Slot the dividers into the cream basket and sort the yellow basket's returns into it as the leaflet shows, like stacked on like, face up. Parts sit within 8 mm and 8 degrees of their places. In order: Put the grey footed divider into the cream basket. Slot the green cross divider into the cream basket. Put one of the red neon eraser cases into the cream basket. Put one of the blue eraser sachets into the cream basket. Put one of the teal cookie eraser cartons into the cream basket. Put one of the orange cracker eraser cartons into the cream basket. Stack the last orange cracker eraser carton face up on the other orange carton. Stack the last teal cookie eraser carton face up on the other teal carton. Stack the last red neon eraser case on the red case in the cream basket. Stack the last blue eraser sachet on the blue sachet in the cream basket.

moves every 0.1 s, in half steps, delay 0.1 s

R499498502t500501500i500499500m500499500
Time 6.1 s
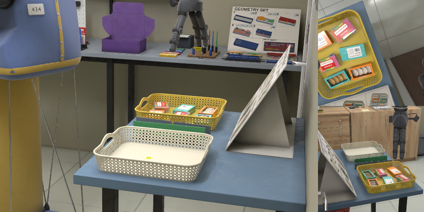C515 R527568730501600500562499578153t500408677i515590678m485590678e443454663

R498496503t500509500i500491500m500491500
R498492503t500512500i500488500m500488500
Rt500511499i500489499m500489499
R501494503t500508499i500490499m500490499
Rt500507500i500489500m500489500
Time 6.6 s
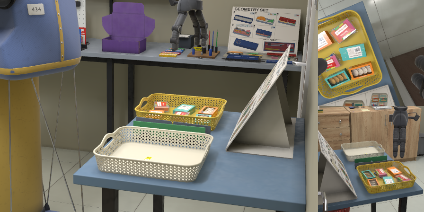C515 R527567730501600500562499578128t500423676i515574678m485574678e443453663

Rt500506500i500488500m500488500
Rt500506500i500488500m500488500
Rt500507500i500488500m500488500
Rt500508500i500488500m500488500
R498498506t500508500i500488500m500488500
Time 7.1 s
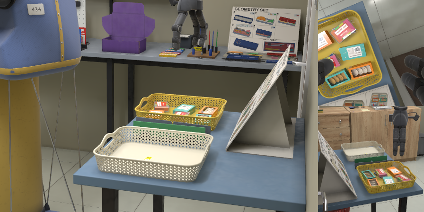C515 R527567730501600500562499578103t500432677i515558678m485558678e443453663

Rt500509500i500488500m500488500
Rt500509500i500488500m500488500
Rt500510500i500488500m500488500
Rt500510500i500488500m500488500
Rt500510500i500488500m500488500
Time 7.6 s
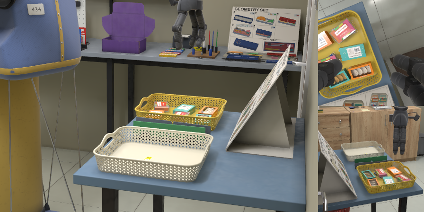C515 R527567730501600500562499578071t500446677i515540678m485540678e443453663

Rt500511500i500488500m500488500 B500494500
Rt500512500i500488500m500488500 B500482500
R496496500t500512500i500488500m500488500 B500468500
Rt500512500i500488500m500488500 B500458500
Rt500512500i500495500m500495500 B500454500
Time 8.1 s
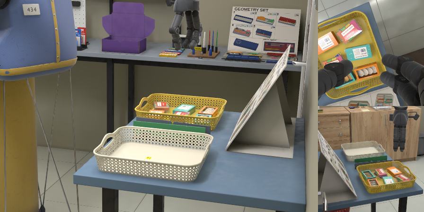C515 R520567721500600500562500578036t500464677i515522678m485522678e435453654

Rt500513500i500495500m500495500 B500458500
Rt500512500 B500467500
Rt500501499 B500482500
Rt500506497i500493498m500493498
Rt500505500i500499500m500499500
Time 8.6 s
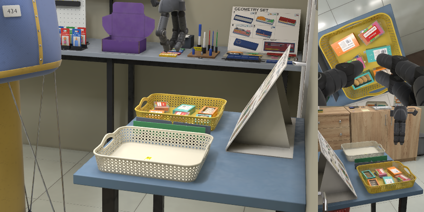C515 R511567710501600501562499578018t500476676i515517678m485517678e428453645

Rt500509498i500495498m500495498
Rt500514495i500491496m500491496
Rt500500501i500502501m500502501
Ri500505502m500505502
hold
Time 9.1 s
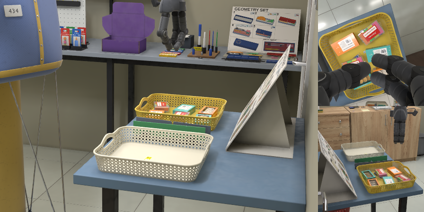C515 R511567710501600501562499578007t500484675i515514677m485514677e427453643

hold
R504508486500498500500
R507518464500494500500
R514536435500490500500
R519548412500488500500
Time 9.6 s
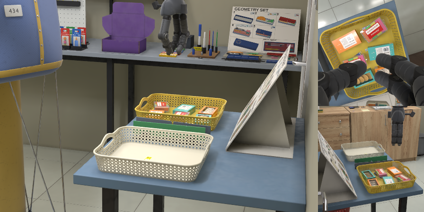C515 R513571703500600500559499581012t500482676i515516678m485516678e427456640

R522556395500486500500e494532461
R525558392500486500500e494530465
R524560389498486499500
R524560389498484499500
R524560389498484499500
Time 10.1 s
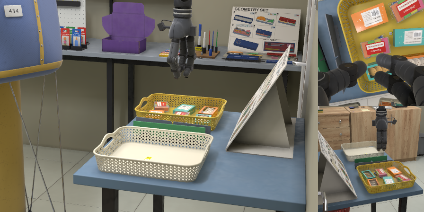C515 R519587674499600501548499588012t500482676i515516678m485516678e425464630

R526560390498484499500e504540476
R525558395498486499500e506536483
R523552405497486498500
R518540428497490498500
R512526453498492499500
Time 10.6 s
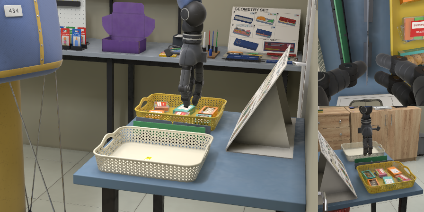C515 R526602647499600500536500593013t500482676i515516678m485517678e426473625

R504510479
hold
hold
R500498504
R502498504
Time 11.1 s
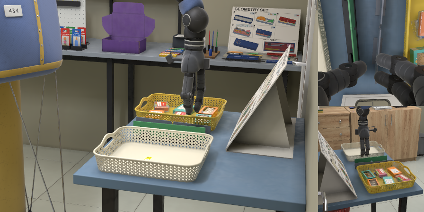C515 R526603644500600500535500594013t500482676i515516678m485517678e426474624

R511500512
R520506520
R519530519498498499500
R510550511
R502554504
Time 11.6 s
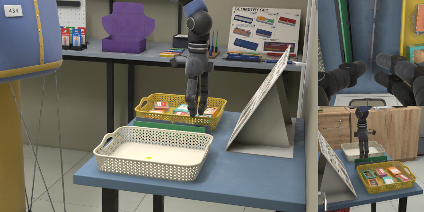C515 R530611647500600500534501594013t500482676i515517678m485517678e430479627

R499542502e512532500
R498530503e511524502
R498520503e507520500
R500508504e506512502
hold
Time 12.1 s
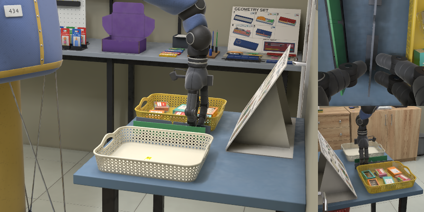C515 R530618647500600500534500594013t500482676i515517678m485517678e431484627

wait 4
R499496502
hold
hold
R499498502
hold
hold
Rt500505500i500495500m500495500
hold
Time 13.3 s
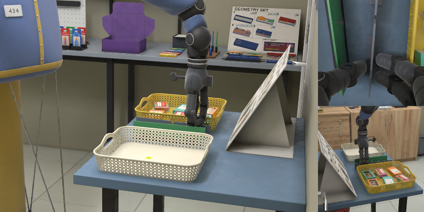C515 R530617647500600500534500594012t500482677i515516678m485516678e431484626

Rt500505500i500495500m500495500
Rt500505500i500495500m500495500
Rt500505500i500495500m500495500
Rt500501500i500499500m500499500
Rt500504498i500497498m500497498
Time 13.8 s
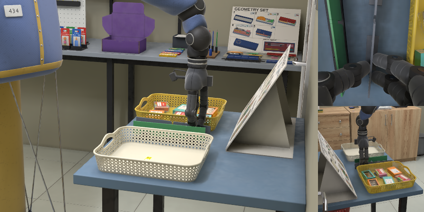C515 R530617647500600500534500594000t500488677i515511679m485510679e431483626

Rt500508495i500493496m500494496
Rt500511494i500491496m500491496
Rm500492497
R501488503
R501474503t500510496
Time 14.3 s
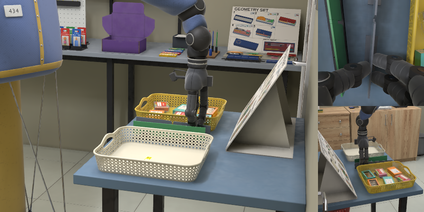C515 R530617647500600500534500594000t500489676i515510678m485510677e431483626

R499454502
R499436502
R496424488
R492418464e479458499
R486432434502498501500e474464488
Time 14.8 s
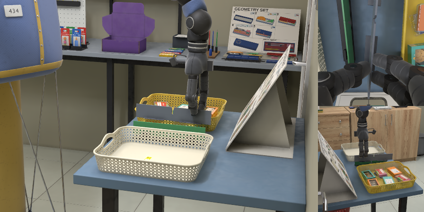C515 R529601643501600499534501594000t500489676i515510678m485510678e426474626

R482460407502494501500e471486474
R477486388500494500500e470520454
R474496381499494502500e471530453
R473498383499494502500e474538452
R476498387500494500500e477534459
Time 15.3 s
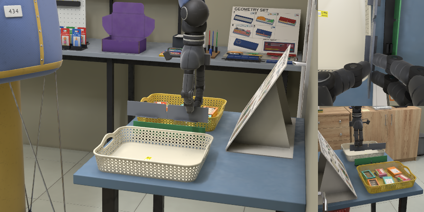C515 R523596615500600500529500596000t500489676i515510678m485510678e417475615

R475500388498494499500e483528468
R476502397497494501500
R481508419
R489518447e501540484
R495516475e503544485
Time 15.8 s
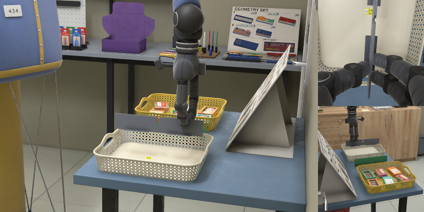C515 R518599591500600500525500597000t500489676i515510678m485510678e412480607

R497508493
R499500502500498500500
R500494504
hold
R499504502
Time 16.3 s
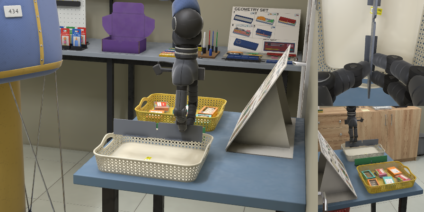C515 R518600589500600500524500597000t500489676i515510678m485510678e412483606

R499522497507500500500
R499540497510498499500
R498552499508498498500
R499552502
R499544502501500498500
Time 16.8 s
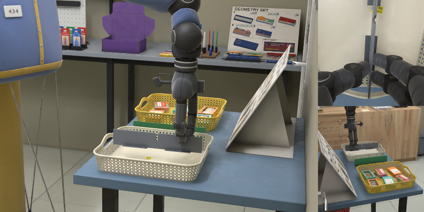C515 R518612588501600506523494597000t500489676i515510678m485510678e412491604

R498532503
R498522503
R500512504
hold
hold
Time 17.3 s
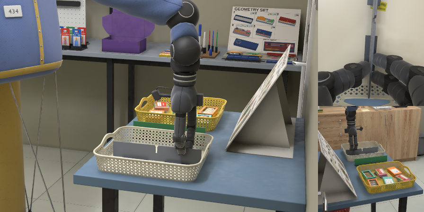C515 R518617589502600506523494597000t500489676i515510678m485510678e413495603

hold
R499498502t500505498i500495498m500496498
Rt500499500i500499500m500499500
Rt500498500i500502500m500502500
Rt500497500i500503500m500503500
Rt500497500i500504500m500504500
Rt500496500i500505500m500505500
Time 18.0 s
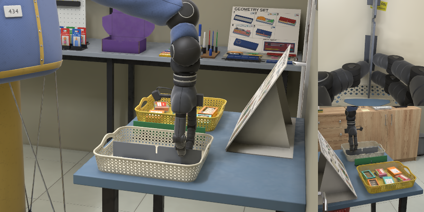C515 R518617588502600506523494597005t500486676i515513678m485512678e413495603

hold
Rt500497500m500503500
hold
Ri500501500
R498486503
R498468503
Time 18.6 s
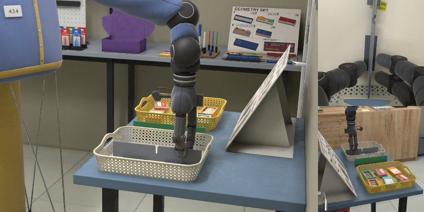C515 R518616588501600506523494597013t500482676i515517678m485517678e412495603

R499448516
R501432539e503460514
R501438572497500501500
R499462604496500502500
R501488624496500502500
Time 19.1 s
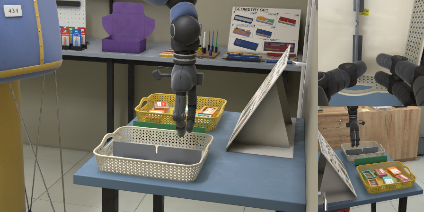C515 R518603602502600504523496597013t500482676i515517678m485517678e411485604

R502496633496500502500
R500500629496502502500e528494527
R499500623496502502500
R498504603
R498510573499500502500
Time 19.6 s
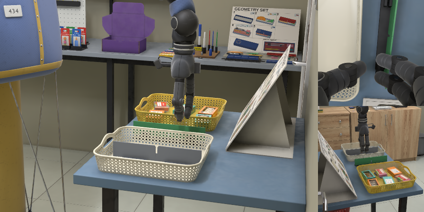C515 R518604633500600500524500597013t500482676i515517678m485517678e416482610

R499512538
R501506517
hold
hold
hold
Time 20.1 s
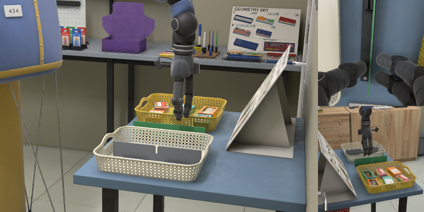C515 R518606638500600500524500597013t500482676i515517678m485517678e418484611

R501514503
R501530503
R501542503
R502538501
R499530502e509520501
R498520503
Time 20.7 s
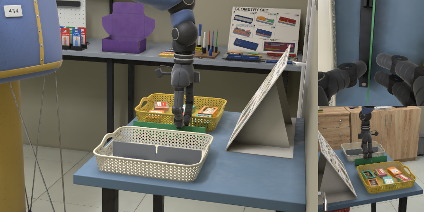C515 R518615638499600500524500597013t500482676i515517678m485517678e420489611

R498508503
hold
hold
hold
R501498503t500504500i500495500m500496500
hold
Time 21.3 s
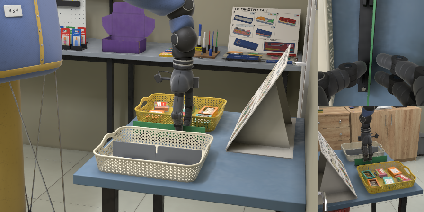C515 R518617638500600500524500597013t500482676i515517678m485517678e420490611

Rt500504500i500495500m500496500
Rt500504500i500495500m500495500
Rt500504500i500495500
Rt500504500i500495500m500495500
R499488502t500501499i500498499m500499499
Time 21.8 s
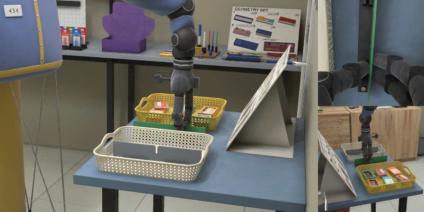C515 R518617638500600500524500597001t500487677i515510679m485511678e420490611

R499472502t500505497i500496497m500496498
R499452502500498500500t500510495i500493496m500494497
R498432499500494500500t500511495i500492496m500493497
R490426482500474500500i500492497
R481428456500444500500m500493497e471438500
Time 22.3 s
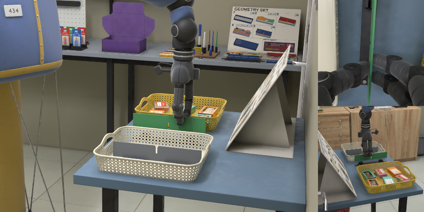C515 R518606637500600500521500598000t500489676i515509677m485510677e417482611

R471450438500420500500e466440497
R467472429500408500500e468454494
R466492428501406503500e474470493
R467498426501404503500e476470496
R468498427500404500500e476470496
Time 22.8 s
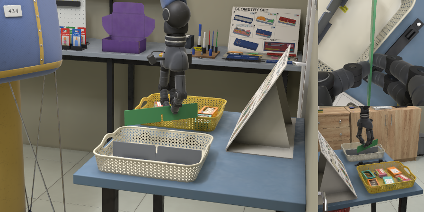C515 R510598620500600500448500585000t500489676i515509678m485509677e408469609

R466498428500406500500e478472498
R467502436500414500500
R475510453500436500500e489506488
R485516471498460499500e492526478
R493512488498480499500e498524484
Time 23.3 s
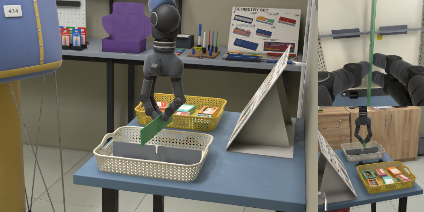C515 R503600603500600500405500530000t500489676i515509678m485509677e402466606

hold
hold
hold
hold
R502512501500502507500e528532504
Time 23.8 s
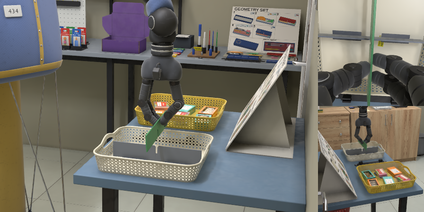C515 R502601602500600500403500524000t500489676i515509678m485509677e401466606

R504524500499502513500e545552508
R505532503500500512500e541556503
R502528504e524546496
R498524503499500502500e513540492
R497522505e511540490
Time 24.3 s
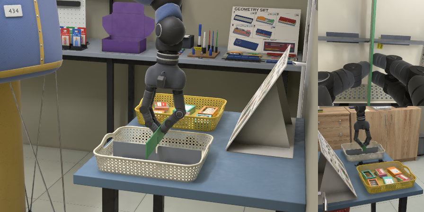C515 R503608602493600500403494525000t500489676i515509678m485509677e407476605

R500520504e509540489
R501524503e509542489
R499526502e508542488
R499524502e507538490
R498520503e509534494
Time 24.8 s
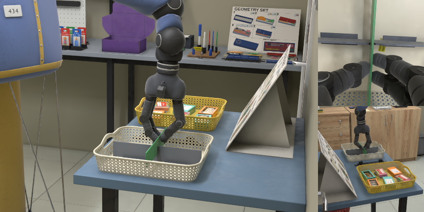C515 R503615602493600500403493525000t500489676i515509678m485509677e408485602

R499512502e508522498
R499506502
hold
R500498504
hold
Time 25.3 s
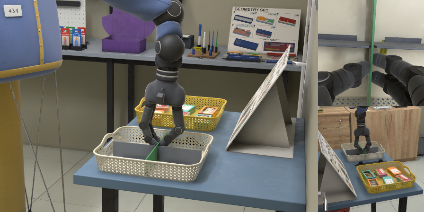C515 R503618602493600499403494525000t500489676i515509678m485509677e408487601

Rt500507497i500494497m500495498
Rt500502499i500498499m500498499
Rt500499500i500501500m500501500
Rt500498500i500502500m500502500
Rt500497500i500503500m500503500
Rt500496500i500504500m500504500
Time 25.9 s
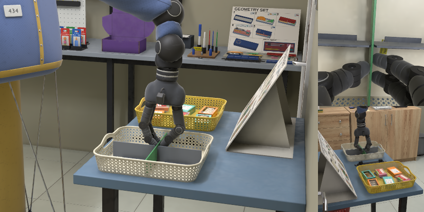C515 R503618602493600499403494525002t500487676i515511678m485511678e408487601

Rt500497500i500504500m500504500
Ri500504500
R499494502t500498500m500503500
R499478502
R501458503
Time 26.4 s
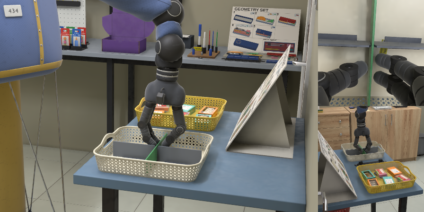C515 R503617602493600499403494525011t500483676i515516678m485516677e407486601

R500446504t500499501
R500448504
R501466503
hold
hold
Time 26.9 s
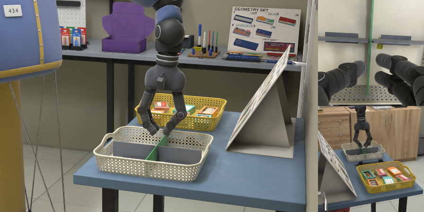C515 R503607602493600499403494525013t500481677i515516678m485517678e406480602

hold
Rt500501500m500500501
Rt500510500i500499503m500498502
Rt500532499i500497506m500497507
Rt500554489i500496509m500495508
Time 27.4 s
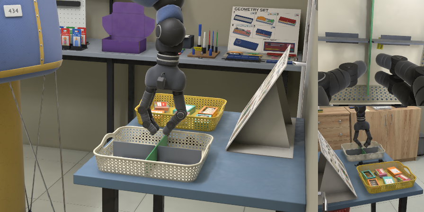C515 R503607602493600499403494525002t500492678i515517681m485517681e406480602

Rt500555482i500501509m500495508
Ri500495504m500495504
Rt500532479i500491500m500492500
Rt500523484i500492500m500492500
Rt500521484m500492500
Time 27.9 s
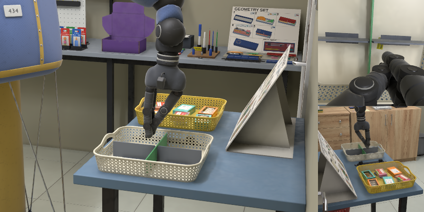C515 R503607602493600499403494525000t500524675i515528691m485528691e406480602

Rt500499499i500484498m500485499
Rt500495501
Rt500490504m500486498
Rt500490504
Rt500489504m500492498
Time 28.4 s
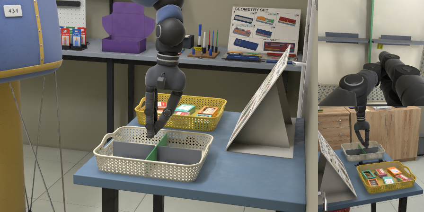C515 R503607602493600499403494525000t500514679i515520691m485521691e406480602

Rt500489504
Rt500489503i500494499
Rt500489503
Rt500489503i500496499
Rt500489503
